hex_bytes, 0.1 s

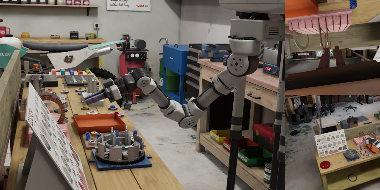R -201 362 1523, -90 37 -21, 28 13 -95, 16. Base. Camera 511, 1 22 98, 100 -2 0

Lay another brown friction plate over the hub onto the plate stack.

7EA7B98837F880986DDA5800800800
